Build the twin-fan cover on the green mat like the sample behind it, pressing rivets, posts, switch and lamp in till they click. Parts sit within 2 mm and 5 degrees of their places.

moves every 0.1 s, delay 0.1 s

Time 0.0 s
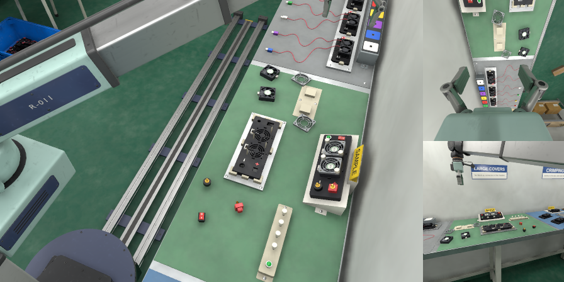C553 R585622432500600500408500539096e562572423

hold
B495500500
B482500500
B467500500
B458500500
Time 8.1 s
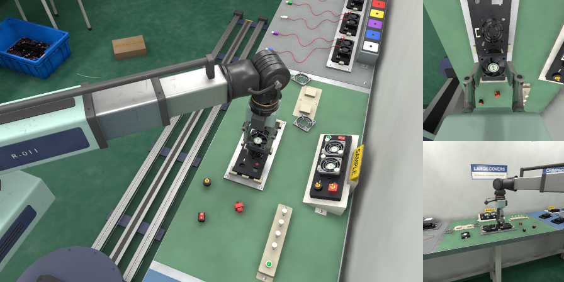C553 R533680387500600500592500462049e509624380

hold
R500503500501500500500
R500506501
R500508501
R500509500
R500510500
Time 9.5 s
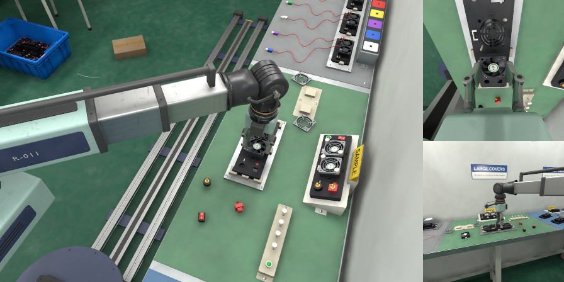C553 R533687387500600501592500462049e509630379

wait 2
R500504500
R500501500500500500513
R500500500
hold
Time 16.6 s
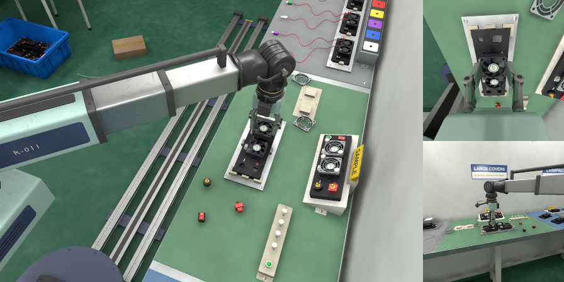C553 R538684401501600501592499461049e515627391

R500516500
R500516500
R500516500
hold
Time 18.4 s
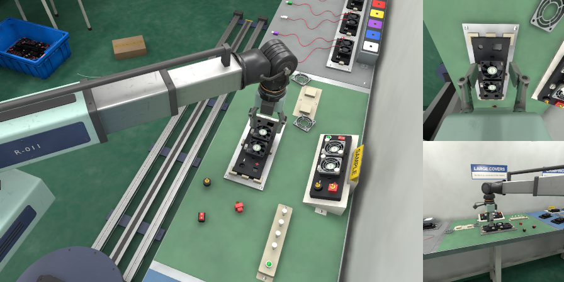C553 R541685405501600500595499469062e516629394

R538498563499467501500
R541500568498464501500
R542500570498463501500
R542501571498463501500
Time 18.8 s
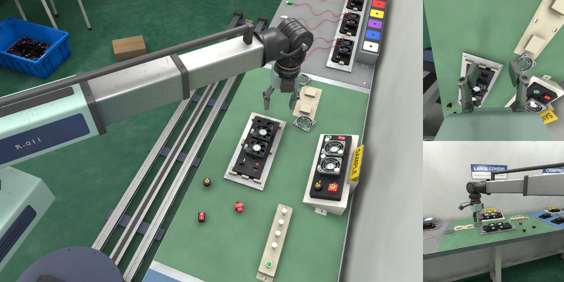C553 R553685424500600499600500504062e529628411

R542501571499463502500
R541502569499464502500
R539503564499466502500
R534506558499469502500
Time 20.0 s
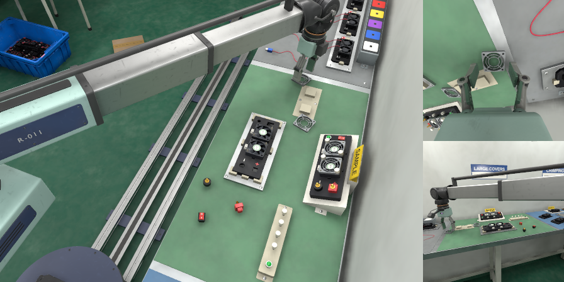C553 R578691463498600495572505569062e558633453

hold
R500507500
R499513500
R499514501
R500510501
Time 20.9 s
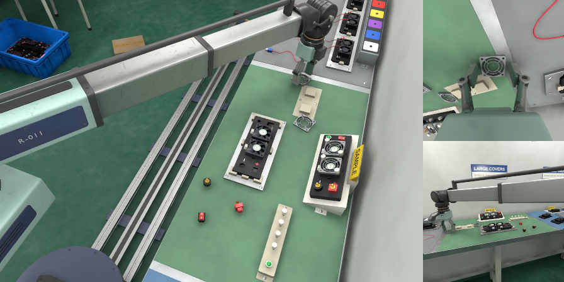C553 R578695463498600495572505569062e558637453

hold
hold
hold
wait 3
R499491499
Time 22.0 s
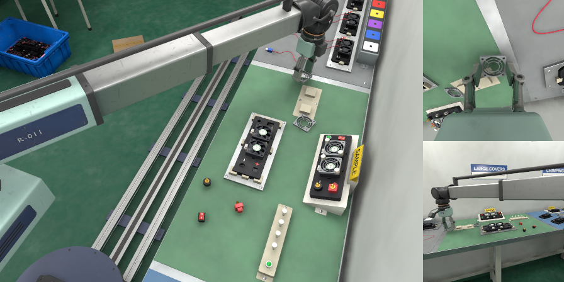C553 R577691462498600495574505567049e557633451

R466479443501529499500
R461487435501534498500
R458492430501537498500
R457495428501538499500
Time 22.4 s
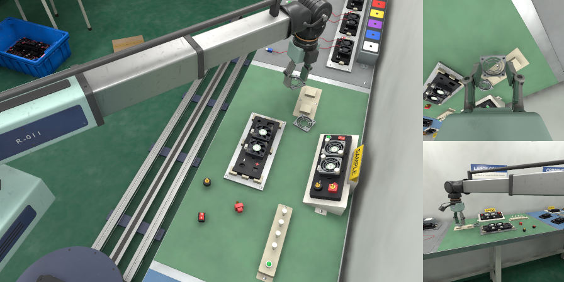C553 R567683446499600497590503544049e546626436

R456496427501538499500
R457496428501538499500
R458496430501537499500
R462498436501534500500
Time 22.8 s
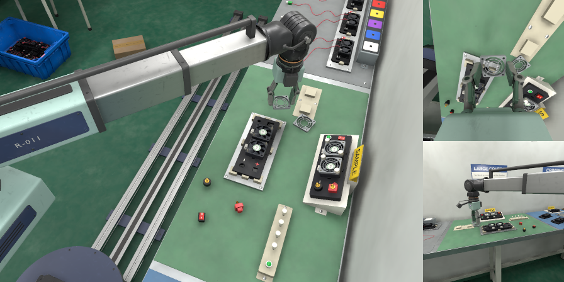C553 R551681421500600499600500498049e531625413

R467500444501530500500
R474504457501523500500
R481506469501517500500
R489506482
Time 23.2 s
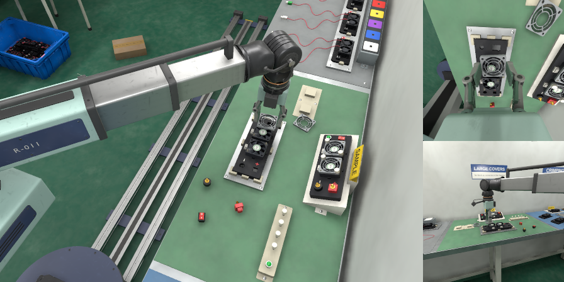C553 R540681404500600501595500467049e518625395

R495503491
R498501496
hold
hold
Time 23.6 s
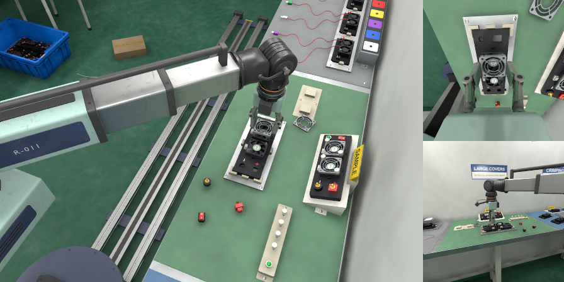C553 R538682401500600501592501462049e515626391

hold
R500502500
R500505500500501500500
R500507500
R500509500
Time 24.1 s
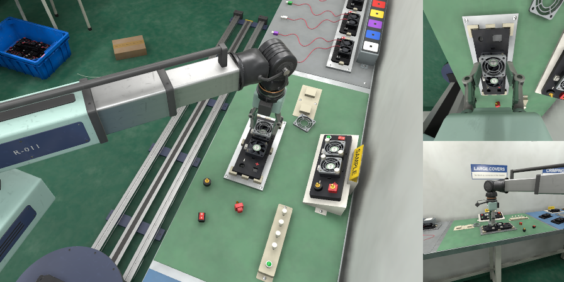C553 R538683401500600501592501461049e515626391

R500510500
R500510500
hold
hold
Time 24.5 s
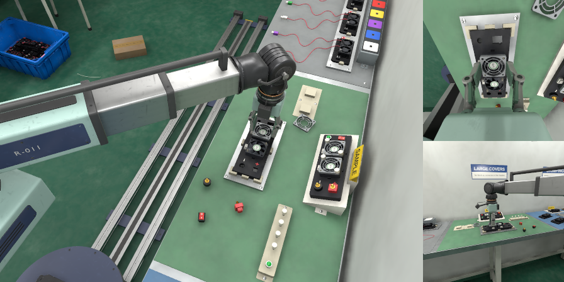C553 R538686401500600501592501461049e515629391

hold
R500501500
R500500500500500500513
hold
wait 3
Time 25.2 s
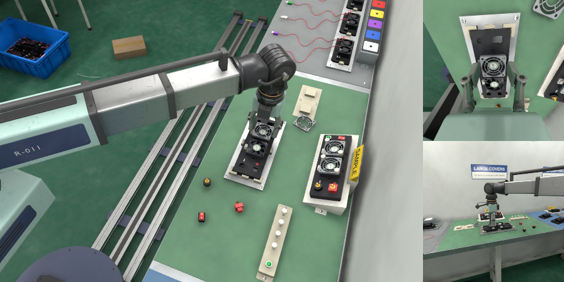C553 R538686401500600501592501461062e515629391

hold
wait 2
R505495502500502500500
R513491506500504500500
R529491514501508500500
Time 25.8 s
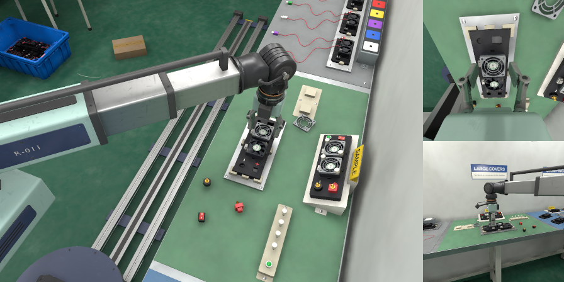C553 R539686401500600501592501460062e515629391

R545495521501512500500
R559500527502516499500
R566504530502518499500
R563509529502518499500
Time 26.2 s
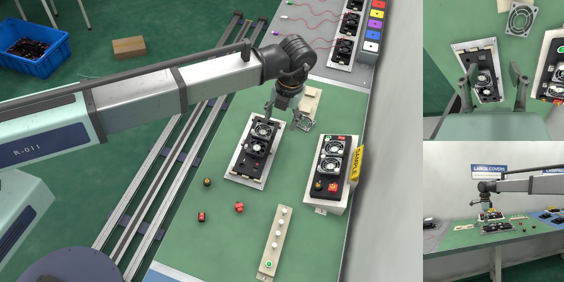C553 R553684407501600502586501448062e527627396

R555514526501515499500
R539518519501511500500
R524519511501507500500
R511515505
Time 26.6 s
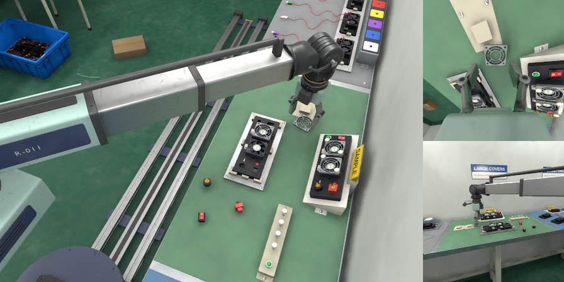C553 R570688414501600504576501435062e545630403

hold
hold
hold
hold
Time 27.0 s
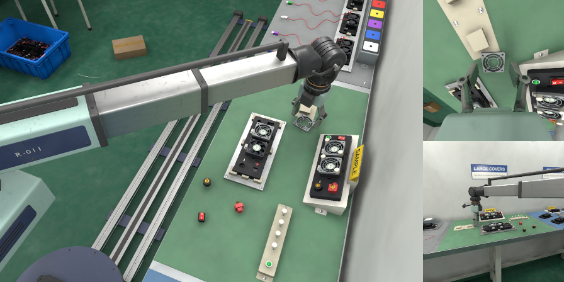C553 R572691415501600504575502434062e547633404

R500504501
R500508501
R500511501
R500512501
R500509500
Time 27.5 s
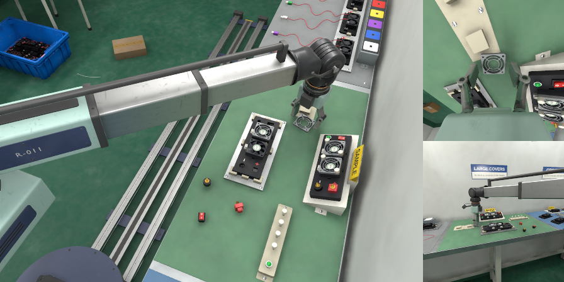C553 R572693415501600504575502434062e547635404

R500506500
hold
hold
R500501500500500500483
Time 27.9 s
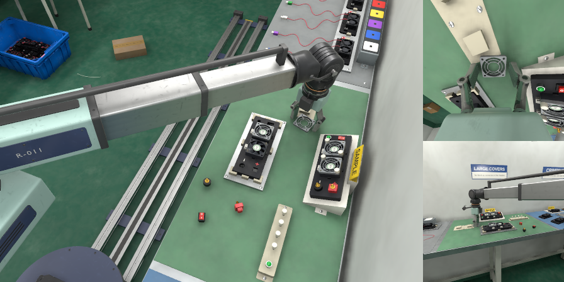C553 R572696415501600504575502434062e547637404

hold
R500500500
hold
hold
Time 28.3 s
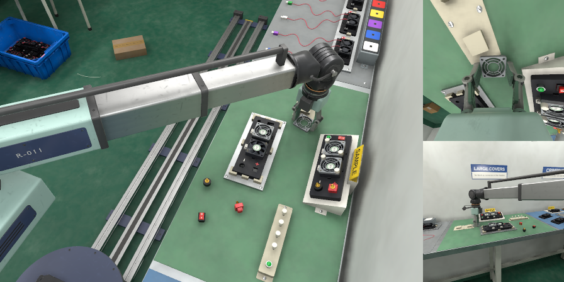C553 R572696415501600504575502434049e547637404

hold
R500500500500500500496
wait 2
R499491499
R496481497499499500500
R486471489499496500500
R473466480499493500500
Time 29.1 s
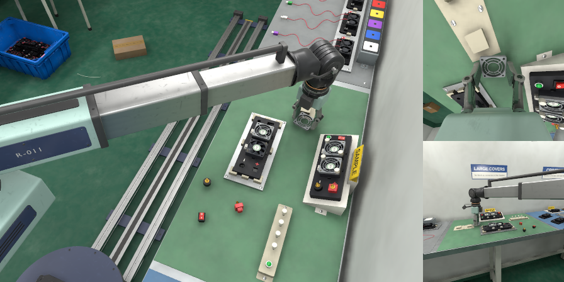C553 R571693415501600504575501434049e547636404

R458471468499490500500
R447478459499487500500
R439486454498485500500
R436491452498484501500
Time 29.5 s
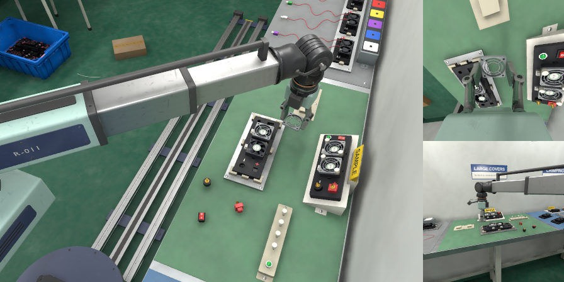C553 R558684405501600503582501443049e536627397

R439495455498485501500
R447497459498487501500
R459501468499490501500
R470505477499493501500
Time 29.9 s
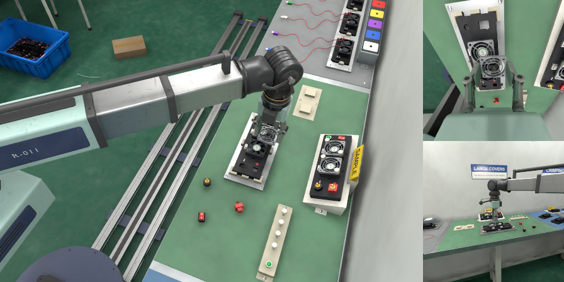C553 R541682393501600501590500456049e516625384

R482505487
hold
hold
hold
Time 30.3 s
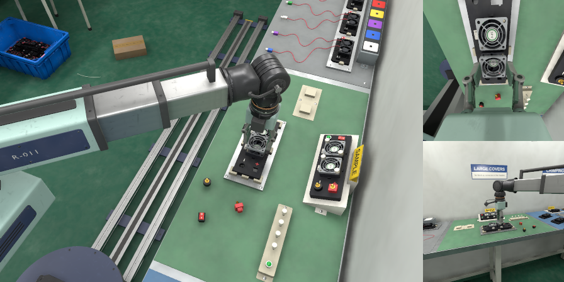C553 R533683388500600501592500461049e509626380

hold
R500502500
R500505500
R500507500
R500509500
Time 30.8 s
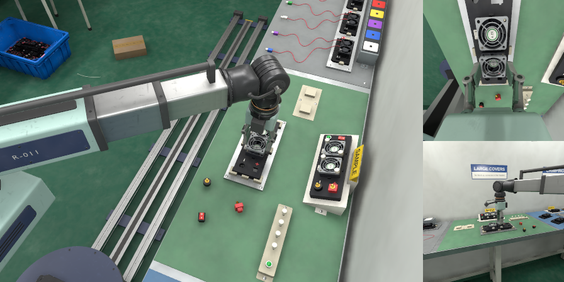C553 R533684387500600501592501461049e509627379

R500509500
R500509500
R500507500
hold
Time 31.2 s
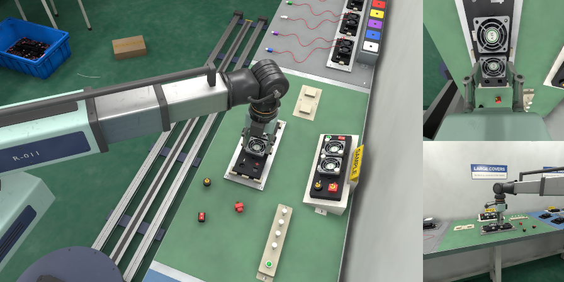C553 R533687387500600501592501461049e509629379

hold
R500501500
R500500500500500500513
hold
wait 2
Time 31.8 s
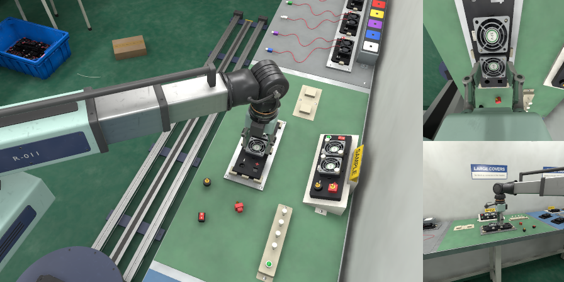C553 R533687387500600501592501461052e509629379

hold
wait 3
R500493497
R501487491500500500462
R503484475
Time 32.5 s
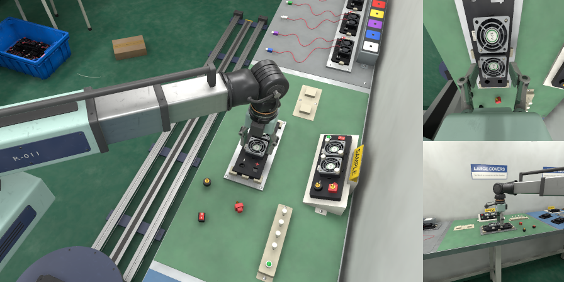C553 R533687387500600501592501461062e509629379

R506485458
R508490442
R509494431
R510497424
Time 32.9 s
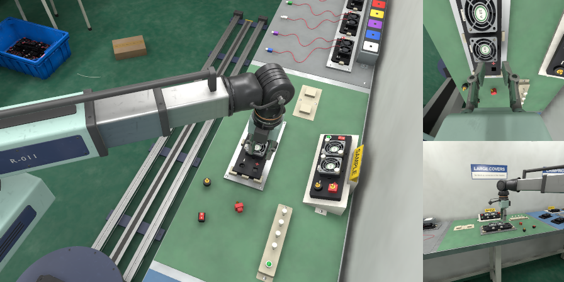C553 R534682379500600501592501461035e510625370

R510499421
R510500421
R510501423499499499500
R509502430
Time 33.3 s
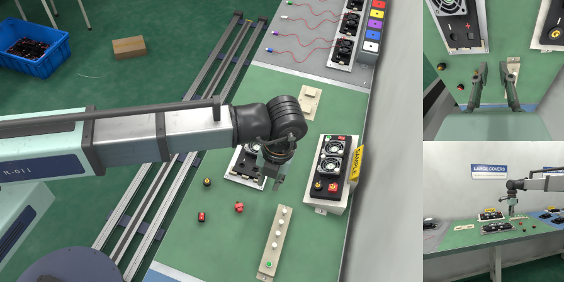C553 R536681352500600501592501461024e512625349

R508503439
R506505454499500500500
R505507467
R503506481
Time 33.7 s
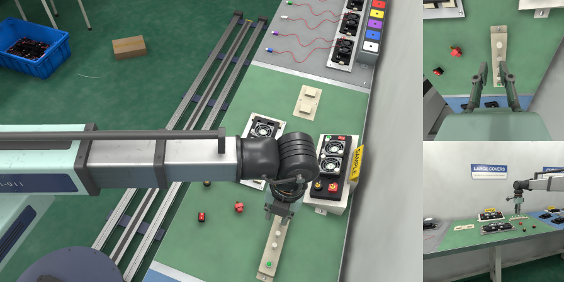C553 R538682332500600501592500462024e513625332

hold
R500502496
R500501499
hold
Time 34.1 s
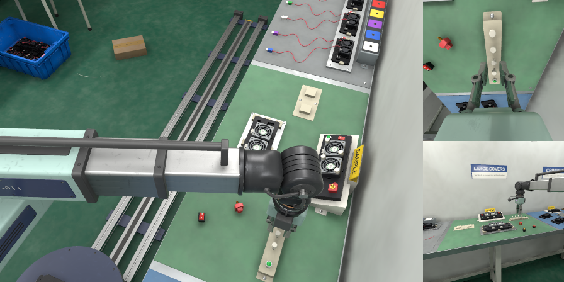C553 R539683327500600500592500462024e514627328

hold
R500505500
R500510500
R500514500
R501514500
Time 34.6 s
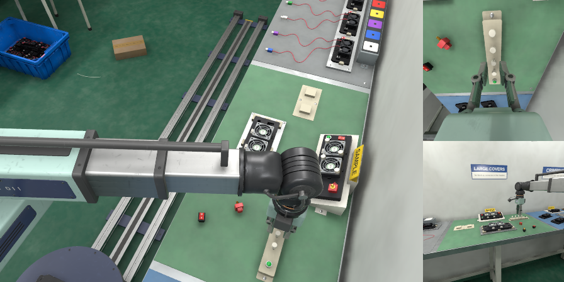C553 R539685327500600500592500462024e514628328

R501510500
R501506500
R500503500
hold
